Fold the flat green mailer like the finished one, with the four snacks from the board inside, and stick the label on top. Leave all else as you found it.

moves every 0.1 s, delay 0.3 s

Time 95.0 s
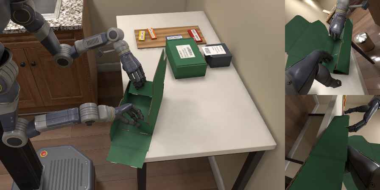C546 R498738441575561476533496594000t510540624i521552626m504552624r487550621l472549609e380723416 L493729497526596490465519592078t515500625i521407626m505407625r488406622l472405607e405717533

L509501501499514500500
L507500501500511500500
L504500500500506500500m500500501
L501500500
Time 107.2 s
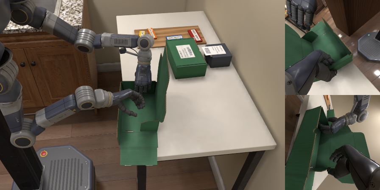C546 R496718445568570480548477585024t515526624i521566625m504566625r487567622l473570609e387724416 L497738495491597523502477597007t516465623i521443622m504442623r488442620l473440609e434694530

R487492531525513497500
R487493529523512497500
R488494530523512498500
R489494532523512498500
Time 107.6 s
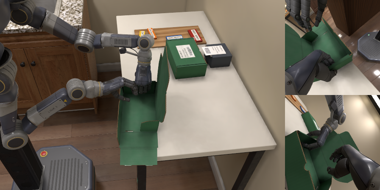C546 R489714461568573495563445555024t515527624i521566626m504566625r487567622l472569609e378723414 L497738495490597523502477597007t516465623i521443622m504442623r488442620l473440609e435693530

R490495533522511497500
R494499533515508498500
R499505533508504499500
R502508531 L498508499
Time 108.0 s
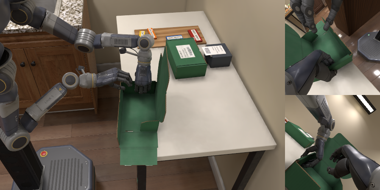C546 R484711475571570507567429522024t515527624i521566626m504566625r487567622l472569609e379723412 L497738495490597523502477597007t516465623i521443622m504442623r488442620l473440609e435693530

R503510529501501500500
R503508524e528497508
R502506517e520497505
R501503507e510499503
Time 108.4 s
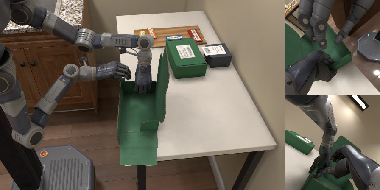C546 R483713490573568511567426510024t515527624i521566626m504566625r487567622l472569609e391724415 L497738495490597524502477597006t516464623i521444622m504443623r488442620l473440609e435693530

hold
hold
hold
hold
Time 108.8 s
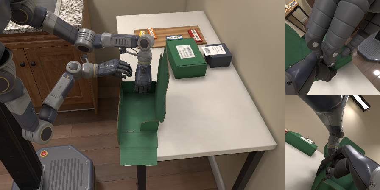C546 R484716496573568511567426509024t515527624i521566626m504566625r487567622l472569609e400723418 L497738496490597524502477597005t516464623i521444622m504443623r488442620l473440609e435693530

hold
R499500500
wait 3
R501504499 Lt502477490i499506498m501503499
R502508498500499499500 Lt501482493i499504500m501501500
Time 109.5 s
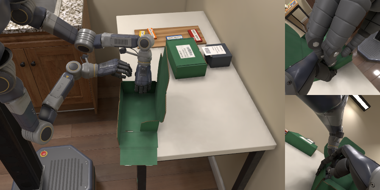C546 R484716496573568511567426509024t515527624i521566626m504566625r487567622l472569609e400723418 L497738496490597524502477597005t516464623i521444622m504443623r488442620l473440609e435693530

R502512497 Lt501485494i499502500
R501515498 Lt501487495i500501500m500500501r500499501
R500515498 Lt501489497m500499501
R498514498 Lt500490497i500501500
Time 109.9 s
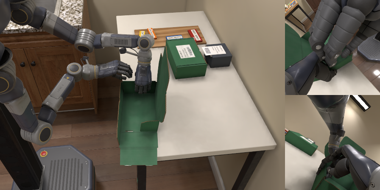C546 R484718496573567511566426510024t515527624i521566626m504566625r487567622l472569609e399723417 L497738496490597524502477597006t516464623i521443623m505443623r488442620l473440609e435693530

R498514498t500495501 Lt500492498i500501500r500501500
R500513498t500490503 Li500501500
Rt500485504 Li500503500m500502500l500501500
R502509499t500481505 Lt502491498
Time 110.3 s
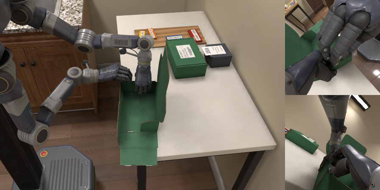C546 R484723496574567512566425510014t515537622i521566626m504566625r487567622l472569609e396723416 L497739495490597524502476597008t515464623i521442623m505441624r488441621l473440609e434694530

Rt499477505 Ll500502500
Rt499475505 Lm500502499
Rt499472505
Rt499470505
Rt499468505
Rt499466504
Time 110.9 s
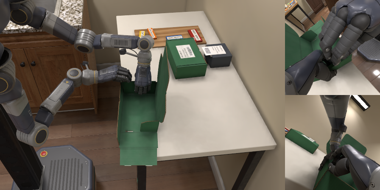C546 R483723495574566512566425510011t516540621i521566626m504566625r487567622l472569609e396723416 L497739495490597524502476597008t515464624i521442624m504442624r488442621l473441609e434694530

R501510500t499461503i500503500m500504500r500503500l500503500 Lt503487496i500504499m500503500
R502505500t500449499i500512500m500512500r500511500l500511500 Lt504477491i500510496m500505498r500501500
R502497499t501439495i500520500m500519500r500518500l500519500 Lt505469485i499514494m500508497r500502499
R501482496499500502500t502436490i500524500m500524500r500524500l500522498 Li499514494m500508496r500503499
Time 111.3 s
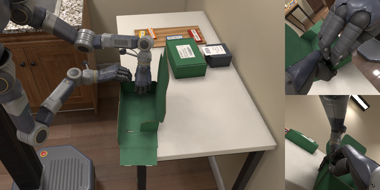C546 R484723495574566512565425510014t516537622i521566626m504566625r487567622l472569609e396723416 L497739495490597524502476597008t515464624i521442624m504442624r488442621l473442609e434694530

R500471490498498504500t500444488r500516500 Lt505469485i499515494m500509497l500501500
R502476481496494512500t500458487r500510500 L499504500r500502500
R506483475494489518500t498499499l500502499 L499505499
R507489474493486520500t497521508 L499506499m501508496
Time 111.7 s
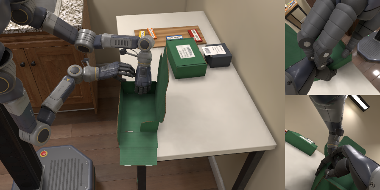C546 R485716495574566512566425510061t519510627i521586626m504585625r487585622l472589609e398723417 L497739495490597524502476597005t516463623i521443624m504442624r487443621l473442609e434694530

R507494474493485522500t497524508 L499508500
R506497473493484523500t498517504 L499509500
R503499462494481518500t500510501
R499500447496479512500 Lt503470485i499513495m500507497r501504499
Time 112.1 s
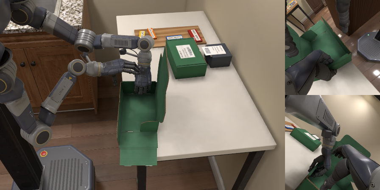C546 R487710485554583514579444525096t516480620i521594626m504595625r487595622l472595607e400723416 L497740495490597524502477597004t516463623i521444624m504443624r487443621l473443609e434694530

R494500439498479505500
R491501437501480499500
R486504438506485493500
R480508439511492489500
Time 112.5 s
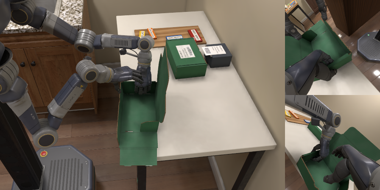C546 R487709468525595516580470552080t515499624i521594626m504595625r487595622l472596606e408721413 L497740495490597523502477597004t516463623i521444624m505443624r487443621l473443609e434694530

R477517444514498486500
R476527451516502483500
R483532469513504486500
R492533489509504491500
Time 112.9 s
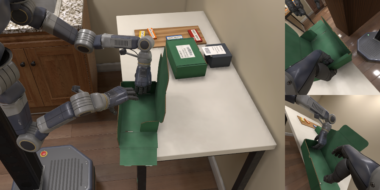C546 R482711440529591530564458564080t515500624i521594626m504595625r487595622l472596606e393724412 L497740495490597524502477597004t516463623i521444624m504443624r488444621l473443609e434694530

R498524500
R500510502501501499500
R500502501500500500500
hold
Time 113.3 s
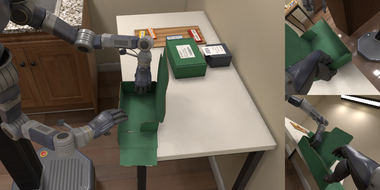C546 R475722426549575545555434551080t515499624i521594626m504595625r487595622l472596606e376723426 L497740495490597523502477597004t516463623i521444624m504443624r488444621l473443609e434694530

R501501500
R506507502
R513513503500498500500
R523512502500492500500
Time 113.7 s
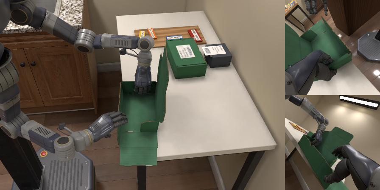C546 R475725426550574545555433550080t515499624i521594626m504595625r487595622l472596606e375722426 L497740495490597523502477597004t516463623i521444624m504443624r488444621l473443609e434694530

R533506501500485500500
R536503507500478500500
R533503518500474500500e556492457
R524503527500472500500e552487465
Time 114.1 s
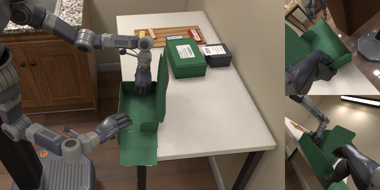C546 R481729428547574548552433553080t515499624i521594626m504595625r487595622l472596606e381723422 L497740495490597523502477597004t516463623i521444624m504443624r488444621l473443609e434694529

R514503533500472500500t498501501
R503502537500473500500
R495503537500476500500
R487503532500481500500
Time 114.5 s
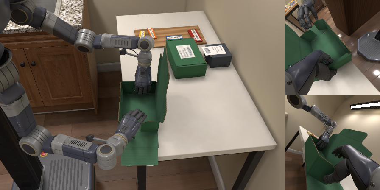C546 R494730435525574562528433568080t516499624i521594626m504595625r487595622l472596606e405721404 L497740495490597524502477597004t516463623i521444624m504443624r488444621l473443609e434694530

R482502526500485500500
R479502520500489500500t500502500
R480502515500492500500
R483502511500494500500
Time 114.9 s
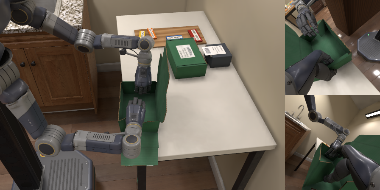C546 R491731450501574567502433574081t514498625i521594626m504595625r487595622l472596606e419715402 L497740495490597524502477597004t516463623i521444624m504443624r488444621l473443609e434694530

R488501507500497500500t501502500
R500499499501501500500
R513498490501507500500t502501500
R525496479500515500500
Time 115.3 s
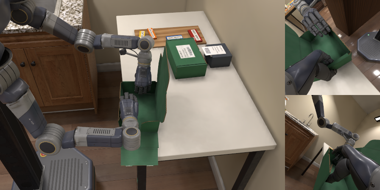C546 R483732457492574566491433574080t514499625i521594626m504595625r487595622l472596606e418716404 L497740495490597524502477597004t516463623i521444624m504443624r488444621l473443609e434694530

R531494469500522500500
R522492459500527500500t501499500
R508491452500530500500
R491492451500533500500t500499500
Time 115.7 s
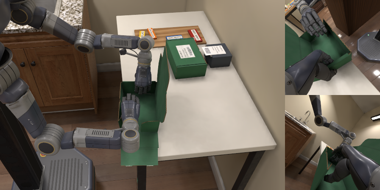C546 R488731453499574567499433574079t515501625i521594626m504595625r487595622l472596606e417717403 L497740495490597523502477597004t516463623i521444624m504443624r488444621l473443609e434694530

R476493453501535499500
R469502462503536498500
R468514474504537496500
R475531485503533496500
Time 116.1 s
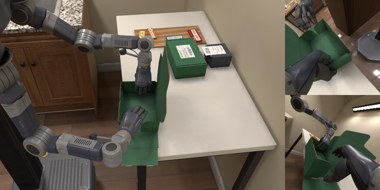C546 R493728433529574561532433567080t515500625i521594626m504595625r487595622l472596606e403722406 L497740495490597524502477597004t516463623i521444624m504443624r488444621l473443609e434694530

R486544493502527497500e459487543
R503541499501519499500
R518527503500510500500
R522514504500504500500
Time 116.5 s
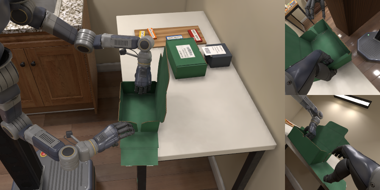C546 R482733419560569540558428538080t515499625i521594626m504595625r487595622l472596606e375722428 L497740495490597523502477597004t516463623i521444624m504443624r488444621l473443609e434694530

R518505503
R511497502
R504491501499499500500
R500483500499496500500
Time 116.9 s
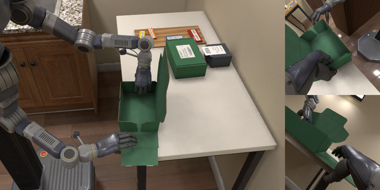C546 R487746419568568528563427525080t515499625i521594626m504595625r487595622l472596606e371721431 L497740495490597523502477597004t516463623i521444624m504443624r488444621l473443609e434693529

R499476499500493500500
R499472502500490500500
R500469506500486501500
R501469511500484501500
